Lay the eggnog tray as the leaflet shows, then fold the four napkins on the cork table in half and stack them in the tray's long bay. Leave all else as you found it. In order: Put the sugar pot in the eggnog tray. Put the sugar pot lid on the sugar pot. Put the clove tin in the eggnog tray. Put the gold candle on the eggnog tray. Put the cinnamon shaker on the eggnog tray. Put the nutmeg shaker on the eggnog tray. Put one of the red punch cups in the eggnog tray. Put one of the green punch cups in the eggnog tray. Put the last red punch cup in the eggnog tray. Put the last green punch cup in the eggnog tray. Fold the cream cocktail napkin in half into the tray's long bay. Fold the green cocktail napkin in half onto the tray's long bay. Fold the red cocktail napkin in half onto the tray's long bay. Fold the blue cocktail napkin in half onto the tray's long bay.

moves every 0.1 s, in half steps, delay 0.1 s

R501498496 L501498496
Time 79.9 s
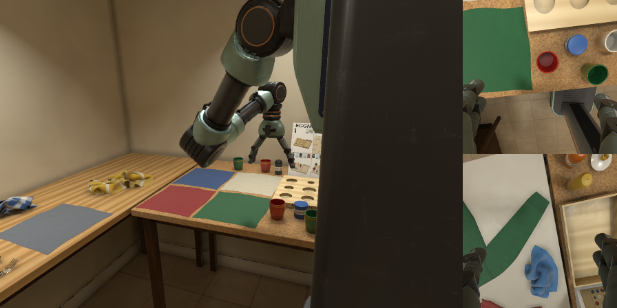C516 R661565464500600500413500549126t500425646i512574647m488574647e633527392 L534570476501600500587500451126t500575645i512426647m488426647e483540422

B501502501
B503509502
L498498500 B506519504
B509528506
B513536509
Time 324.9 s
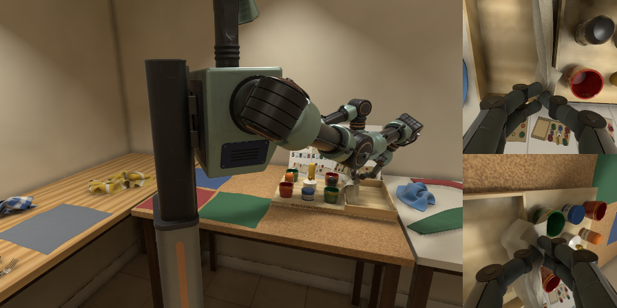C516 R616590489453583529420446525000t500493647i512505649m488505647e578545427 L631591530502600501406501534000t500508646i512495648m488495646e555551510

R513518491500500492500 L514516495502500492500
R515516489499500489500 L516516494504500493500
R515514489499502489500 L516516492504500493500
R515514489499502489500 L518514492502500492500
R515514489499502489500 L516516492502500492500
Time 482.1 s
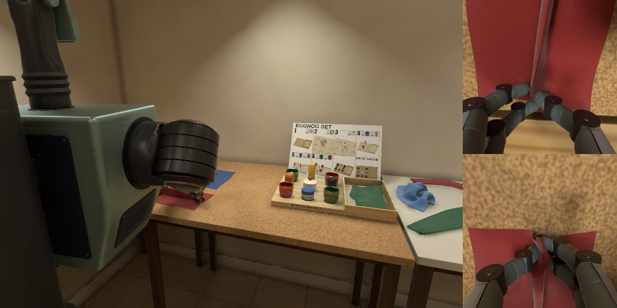C516 R464621513496600500464499407000t500494647i512506648m488506648e472562433 L420616532501600502466502406000t500503645i512479645m488493648e393564455

Lm500476500
Lt500518499m500484499
Lt500509499
hold
hold
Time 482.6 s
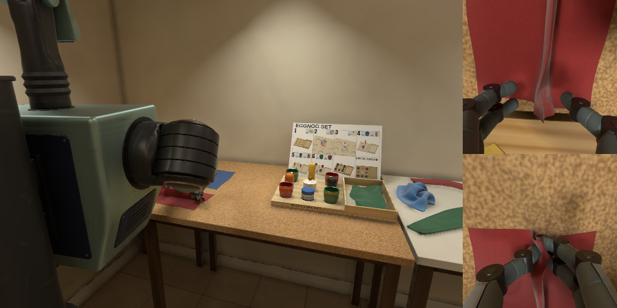C516 R464621513496600500464499407000t500494647i512506648m488506648e472562433 L420616532501600502466502406053t500535646i512464647m488465647e393564455

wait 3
L500498498
hold
hold
L499500496
hold
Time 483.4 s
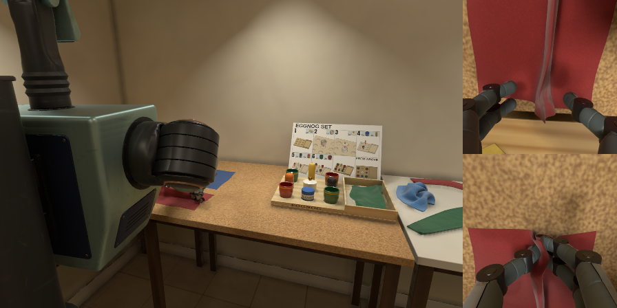C516 R464621513496600500464499407000t500494647i512506648m488506648e472562433 L420616532501600502466502406056t500537645i512464647m488464646e393564455

hold
L500498498
hold
hold
L501500496
L501504496
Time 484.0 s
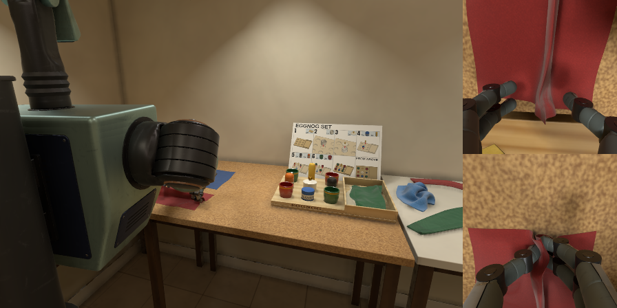C516 R464621513496600500464499407000t500494647i512506648m488506648e472562433 L420616532501600502466502406056t500537645i512464647m488464646e393563455

L500506498
L499508498
L499508498
L499508496
L501504496
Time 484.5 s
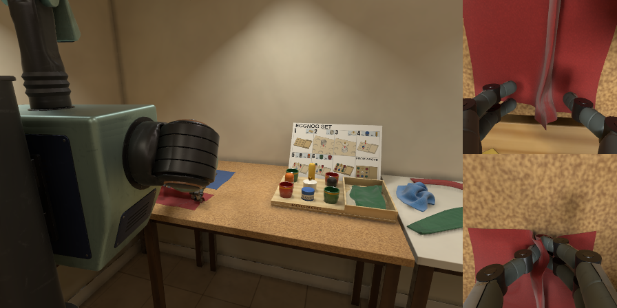C516 R464621513496600500464499407000t500494647i512506648m488506648e472562433 L420618532501600502466502406056t500537645i512464647m488464646e393563455

L501502496
L500502498
hold
hold
hold
